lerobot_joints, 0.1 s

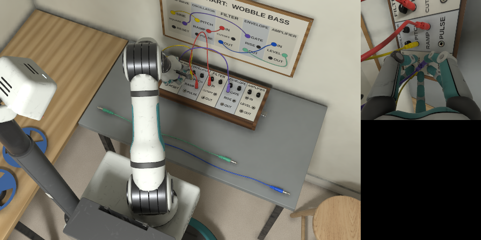R joints -26 46 101 -58 22 -42, 651 197 907, 44 -14 -89, -43 84 -34, 32, tips 0 -25 146, 24 -8 146, 14 18 146, -15 19 146, -23 -7 146. Torso joints 767. Base. Camera -238 -257 2347, 43 22 -88, 41 -91 -3
{"j1.pos": -25.7, "j2.pos": 46.0, "j3.pos": 101.2, "j4.pos": -57.8, "j5.pos": 21.8, "j6.pos": -42.2, "grip.pos": 20, "thumb_x.pos": 0.0, "thumb_y.pos": -24.7, "thumb_z.pos": 146.3, "index_x.pos": 24.0, "index_y.pos": -8.0, "index_z.pos": 146.1, "middle_x.pos": 13.5, "middle_y.pos": 18.1, "middle_z.pos": 146.1, "ring_x.pos": -14.5, "ring_y.pos": 19.2, "ring_z.pos": 146.0, "little_x.pos": -23.0, "little_y.pos": -7.2, "little_z.pos": 146.5, "t1.pos": 766.8, "forward.pos": 0.0, "left.pos": 0.0, "turn_left.pos": 0.0}

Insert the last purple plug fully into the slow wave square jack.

{"j1.pos": -24.6, "j2.pos": 45.9, "j3.pos": 99.5, "j4.pos": -45.8, "j5.pos": 22.6, "j6.pos": -58.3, "grip.pos": 20, "thumb_x.pos": 0.0, "thumb_y.pos": -24.4, "thumb_z.pos": 146.4, "index_x.pos": 22.8, "index_y.pos": -7.6, "index_z.pos": 146.5, "middle_x.pos": 13.6, "middle_y.pos": 18.6, "middle_z.pos": 146.0, "ring_x.pos": -14.3, "ring_y.pos": 19.2, "ring_z.pos": 146.1, "little_x.pos": -23.2, "little_y.pos": -7.3, "little_z.pos": 146.4, "t1.pos": 766.8, "forward.pos": 0.0, "left.pos": 0.0, "turn_left.pos": 0.0}
